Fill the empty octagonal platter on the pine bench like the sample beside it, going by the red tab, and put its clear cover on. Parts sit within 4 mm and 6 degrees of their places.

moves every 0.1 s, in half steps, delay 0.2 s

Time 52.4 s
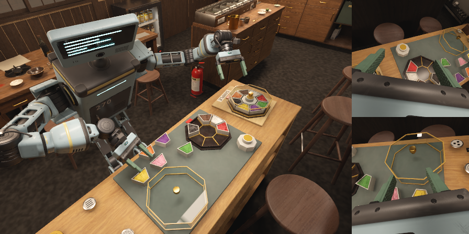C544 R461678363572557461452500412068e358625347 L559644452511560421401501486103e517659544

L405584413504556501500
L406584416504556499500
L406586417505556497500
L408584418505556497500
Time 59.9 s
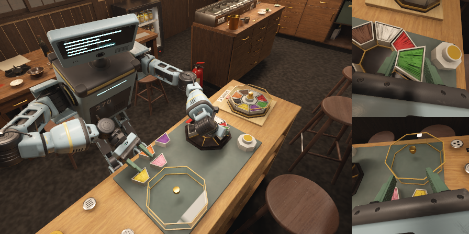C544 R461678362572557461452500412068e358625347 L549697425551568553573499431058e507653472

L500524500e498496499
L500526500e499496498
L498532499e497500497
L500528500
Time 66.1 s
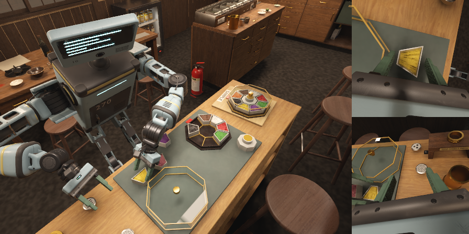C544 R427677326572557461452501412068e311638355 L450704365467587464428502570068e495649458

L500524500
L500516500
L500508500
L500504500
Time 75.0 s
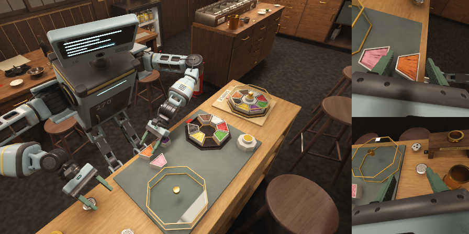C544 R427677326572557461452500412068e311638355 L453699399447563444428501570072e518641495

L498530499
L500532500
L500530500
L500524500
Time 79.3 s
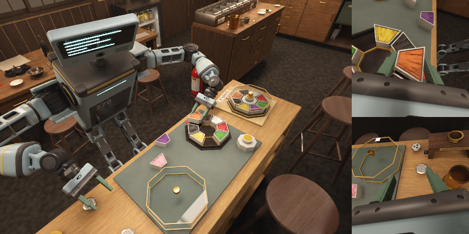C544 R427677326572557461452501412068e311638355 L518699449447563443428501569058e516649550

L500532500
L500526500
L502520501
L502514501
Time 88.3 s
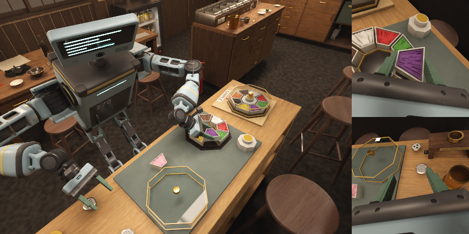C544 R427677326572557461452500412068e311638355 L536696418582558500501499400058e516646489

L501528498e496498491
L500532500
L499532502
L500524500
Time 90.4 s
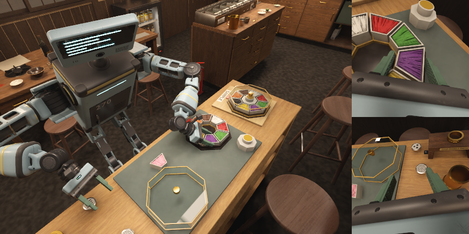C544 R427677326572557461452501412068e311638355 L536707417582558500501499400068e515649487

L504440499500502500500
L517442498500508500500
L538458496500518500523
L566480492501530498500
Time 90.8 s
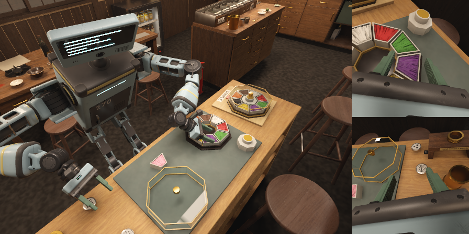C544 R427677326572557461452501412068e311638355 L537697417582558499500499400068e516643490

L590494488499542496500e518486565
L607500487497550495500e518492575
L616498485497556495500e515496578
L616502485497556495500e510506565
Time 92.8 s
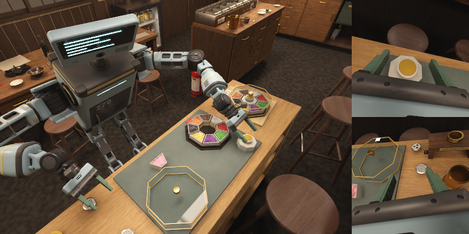C544 R427677326572557461452501412068e311638355 L583697411561552441430500428091e521644512

L501524498
L500516500
L499512502
L500504500
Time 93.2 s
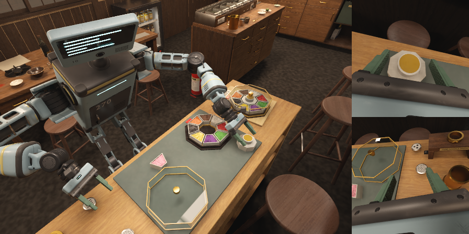C544 R427677326572557461452501412068e311638355 L583703410561553441430501428091e521647510

hold
hold
L500500500500500500460
L500500500500500500460
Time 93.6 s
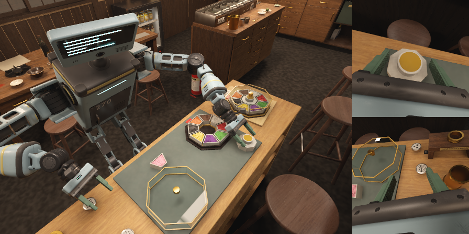C544 R427677326572557461452501412068e311638355 L583704411561553441430501428091e521647510

L500500500500500500460
L500500500500500500472
hold
hold
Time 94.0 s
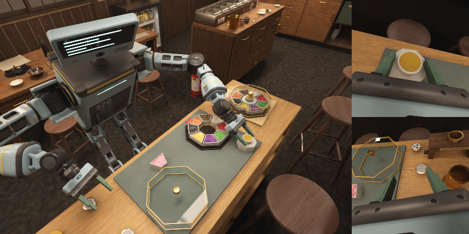C544 R427677326572557461452500412068e311638355 L583704411561553441430501428051e521647510

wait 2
L500492500500500500490
L498482501
L492460506500496500500
L480442511500492500500
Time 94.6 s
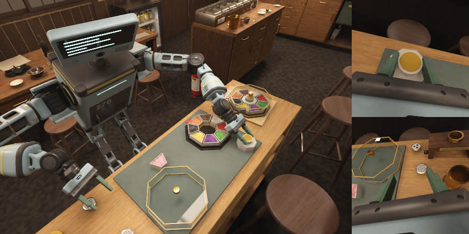C544 R427677326572557461452501412068e311638355 L583703411561553441430501428051e521646511

L457428522500484500500e502462532
L438434533500474500500e500460531
L423450542500466500500
L413470548498462499500
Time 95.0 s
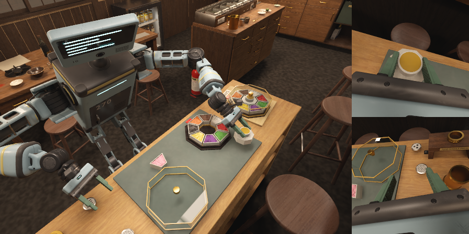C544 R427677326572557461452501412068e311638355 L575689415568553449439501420051e522639517

L410490551500460500500
L408498552500458500500e500494485
L408508550500458500500e499496471
L411518549501460498500e499506463
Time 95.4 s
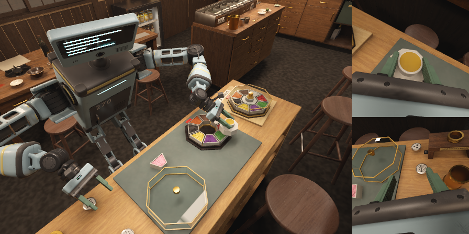C544 R427677326572557461452500412068e311638355 L556685426579553470464500407051e521637518

L420526543501466498500e499516458
L435528537500472500500e497518462
L459520522500482500500e498508475
L479512511500490500500e498498483
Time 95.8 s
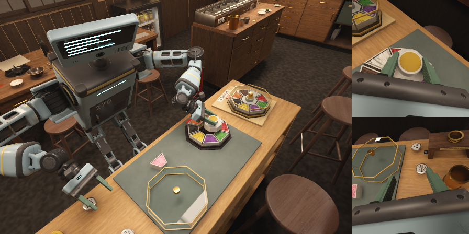C544 R427677326572557461452501412068e311638355 L539690435585552490489499401051e521639510

Le499496489
L498500501
hold
hold
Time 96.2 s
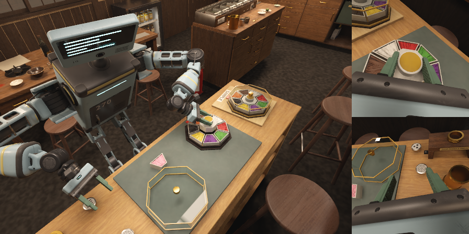C544 R427678326572558461452501412068e311638355 L537691437585552493493499400051e521639508

L501508498
L502516499
L502524499
L501528498
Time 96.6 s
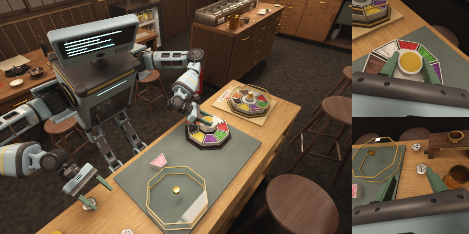C544 R427677326572557461452500412068e311638355 L537693437585552494493499400051e521640508

L498530499
L500528500
L500524500
L499520502
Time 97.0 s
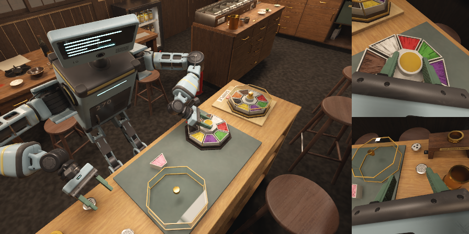C544 R427677326572557461452501412068e311638355 L537699437585552493493499400051e521643507

L498510499
L498506499
hold
hold
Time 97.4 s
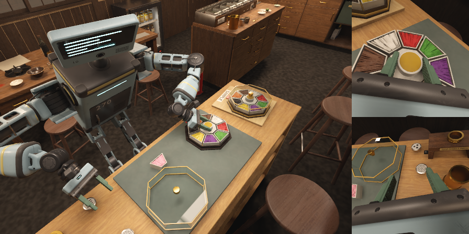C544 R427677326572557461452501412068e311638355 L537702437585552493493499400051e521645506

L500498500
hold
hold
hold
L500500500500500500516
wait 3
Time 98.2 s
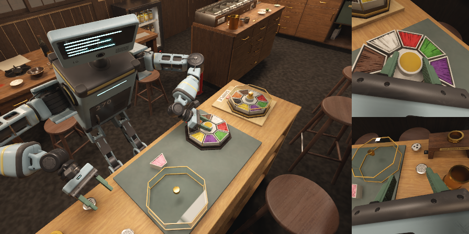C544 R427677326572557461452500412068e311638355 L537702437585552493493499400063e521645506

L500498500
L500492500
L500478500
L498454499
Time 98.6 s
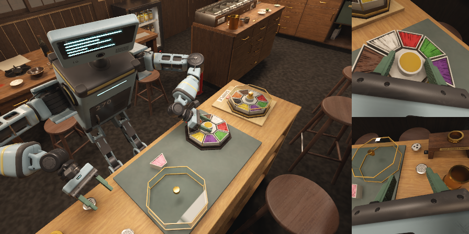C544 R427677326572557461452501412068e311638355 L537701437585552493493499400067e521645506

L497436495e497448497
L492436483500504500500e494438490
L483450462500510500500
L472474435502518501500
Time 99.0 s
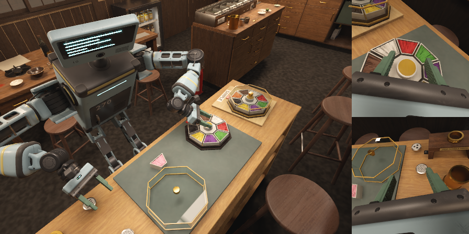C544 R427677326572557461452500412068e311638355 L536690435585552492492499400067e520636506

L464490410500524500500
L456498393500530500500e482496433
L449498385500534500500e477492430
L446498383500534500500e475496431
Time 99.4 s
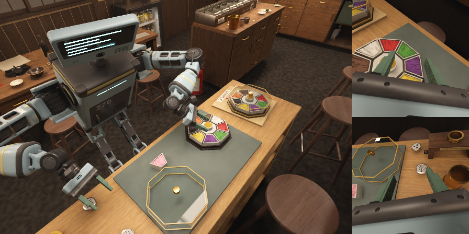C544 R427677326572557461452500412068e311638355 L528686417582552479475500403067e518634495

L446500383500534500500e472502433
L446502383500534500500e470506434
L446500383498534499500e469510438
L446500383498534499500e464508439
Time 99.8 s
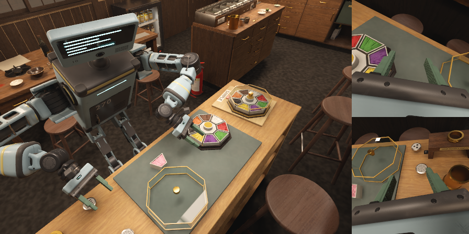C544 R427677326572557461452500412068e311638355 L516686392575552459452500412067e511634480

L444500382500534500500e460506440
L444498382500534500500e457512441
L444500384498534499500e456516445
L445502386498534499500e452516446
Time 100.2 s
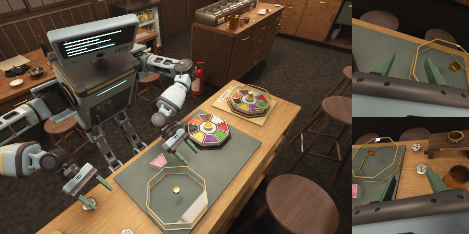C544 R427677326572557461452500412068e311638355 L504686367563552442432501427067e503636466

L449498394498532499500e451514450
L457498410500528500500e455516457
L470500434500520500500e463512468
L483498462498512501500
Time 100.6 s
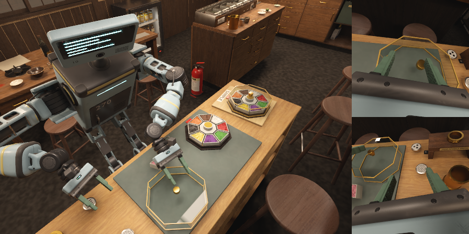C544 R427678326572558461452500412068e311639355 L493686345548552430417501444067e492639455

L492500483
L499502496500502500500
hold
L502500501
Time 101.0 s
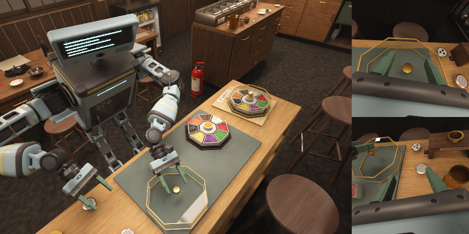C544 R427677326572557461452500412068e311638355 L490686340544552427414500449067e489640453

hold
L500504500
L500514500
L500524500
L500530500
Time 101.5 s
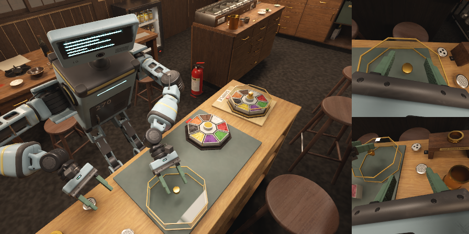C544 R427677326572557461452500412068e311638355 L491687340544552427414501449067e489641453

L500532500
L500528500
L498524499
L500516500
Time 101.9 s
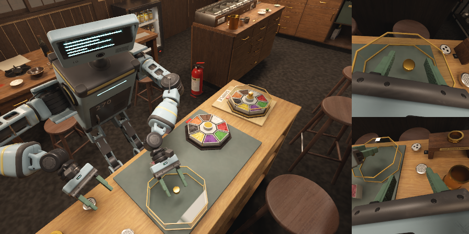C544 R427677326572557461452500412068e311638355 L491694340544552427414501449067e488645452

L500508500
hold
hold
L500500500500500500460
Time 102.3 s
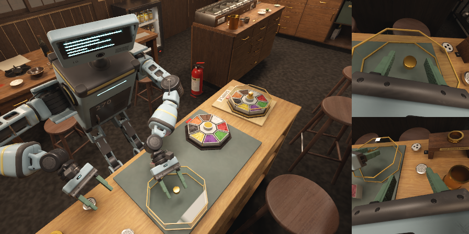C544 R427677326572557461452500412068e311638355 L490696340544552427414501449067e488646452

L500500500500502500460
L500500500500502500460
L502500501500500500471
hold
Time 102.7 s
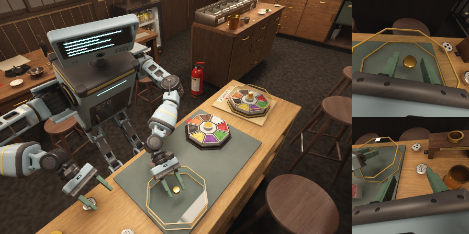C544 R427677326572557461452501412068e311638355 L490696340544552426414501449034e488646452

L500500500
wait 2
L501494504500500500490
L505484514
L514460533
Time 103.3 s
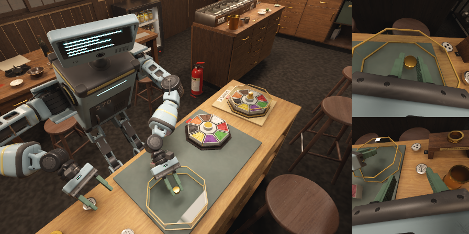C544 R427677326572557461452501412068e311638355 L490696340544552427414501449027e489646452

L524440552e549448544
L535430573
L539426587
L542428592
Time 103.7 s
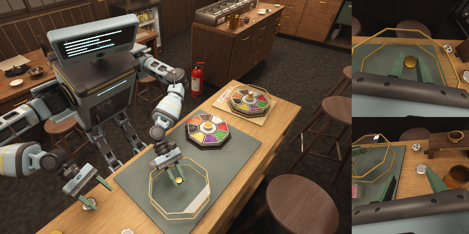C544 R427677326572557461452501412068e311638355 L495685350544552426414501449027e498637462

L542428592500498500500e553444590
L542440594e544452592
L544454594e543468598
L544476594e540484601
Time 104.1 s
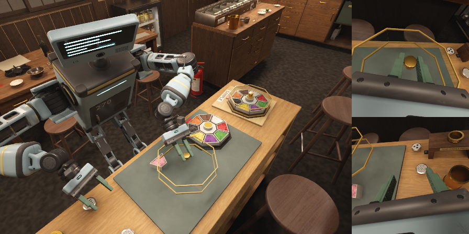C544 R427677326572557461452501412068e311638355 L505671370544552427414501449027e510627481

L544490594e532494597
L544500594500500500500e528500600
L544498594e521506601
L544506594e516512604
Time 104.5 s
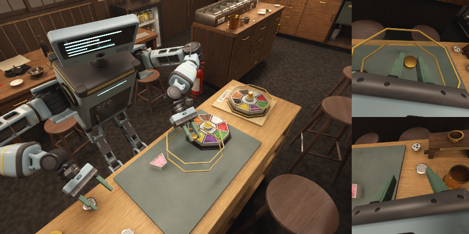C544 R427677326572557461452501412068e311639355 L514668390544552427414501449027e518625502

L544516594e510516604
L542528594e504526602
L542534594e498532603
L542538592e492538603
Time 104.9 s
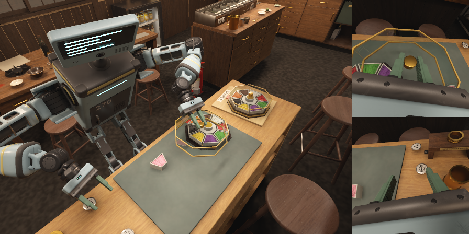C544 R427677326572557461452501412068e311638355 L524672410544552427414501449027e520629524

L541538589e484536599
L536536578e480530584
L527532561e481522563
L517524539499498502500
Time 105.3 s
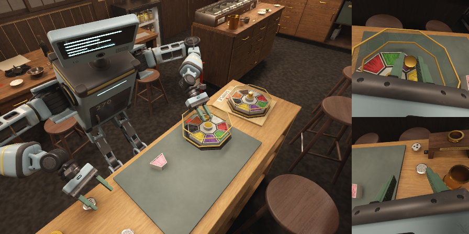C544 R427677326572557461452500412068e311638355 L533680429544552427414501449027e517636545

L509512519
hold
L499500502
hold
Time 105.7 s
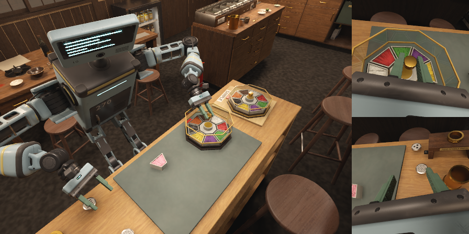C544 R427677326572557461452501412068e311638355 L535684435544552427414501448027e515638551

hold
L501504498499502498500
L501512498
L500522500
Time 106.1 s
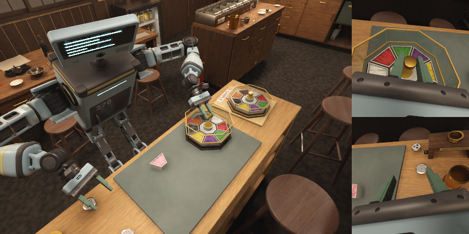C544 R427677326572557461452500412068e311638355 L535684435544552427414501449027e515639551

L499526502
L499528502
L500528500
L500524500
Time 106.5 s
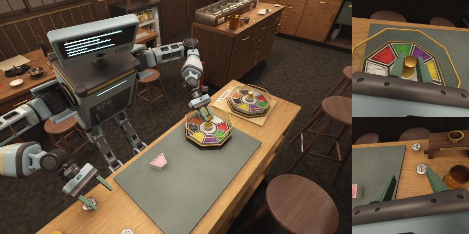C544 R427677326572557461452500412068e311638355 L535690435544551427414501449027e516641550

L500518500
L500510500
L500504500
L499502502
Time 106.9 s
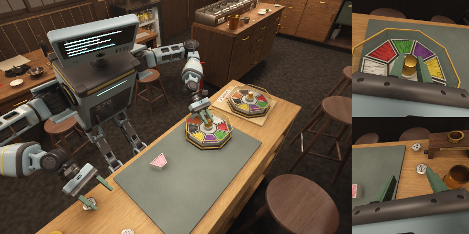C544 R427677326572557461452500412068e311638355 L535694434544551426414501449027e516643549

hold
hold
L499502502500500500517
hold
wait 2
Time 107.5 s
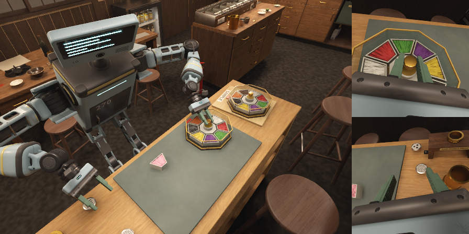C544 R427677326572557461452501412068e311638355 L535694435544551426414501449034e516643550

L501496498
L501486498
L500464500e498482501
L499438502e495468511
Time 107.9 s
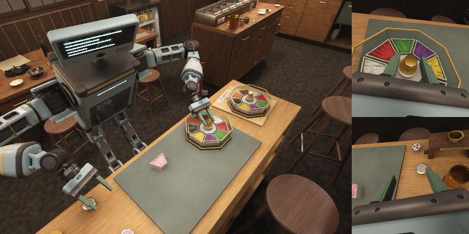C544 R427677326572557461452501412068e311638355 L535694435544551426414501449044e516643550

L503424513
L506424533
L515442562500502500540
L524468589500502500540
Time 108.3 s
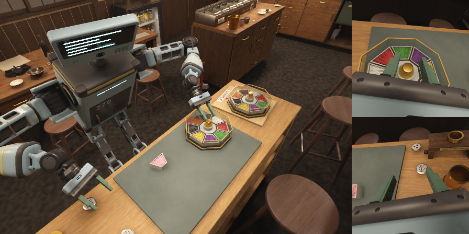C544 R427677326572557461452501412068e311638355 L536681437545551427414502449044e513638555

L528490600499500502540
L525498595499500502528
L518500573
L510500540
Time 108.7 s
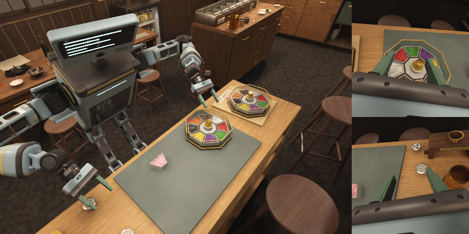C544 R427677326572557461452501412068e311638355 L541674455544552427414501449084e501645574

L506500518501500498500
hold
L502502501500500500500
hold
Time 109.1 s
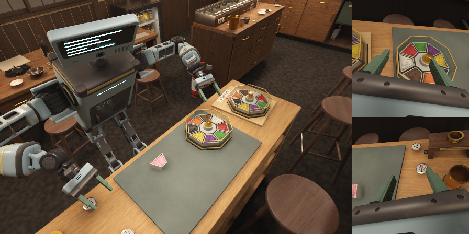C544 R427677326572557461452501412068e311638355 L543674464544551427414502449090e497647579

L500500500
hold
hold
hold
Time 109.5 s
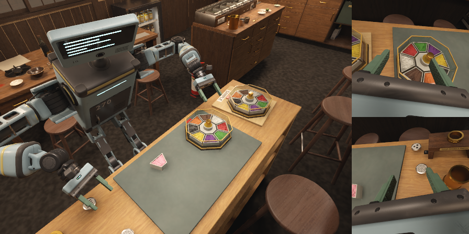C544 R427677326572557461452501412068e311638355 L543674464544552427414502449090e497647579

hold
hold
hold
hold
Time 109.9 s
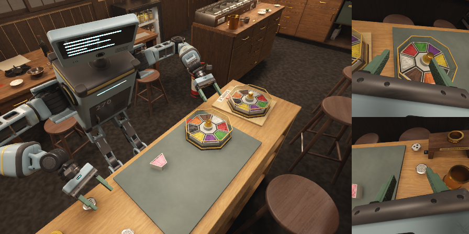C544 R427677326572557461452500412068e311638355 L543674464544552427414502449090e497647579

hold
hold
hold
hold
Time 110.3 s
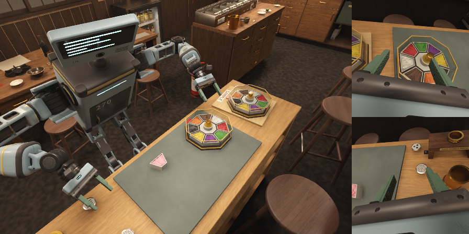C544 R427677326572557461452501412068e311638355 L543674464544552427414502449090e497647579

done
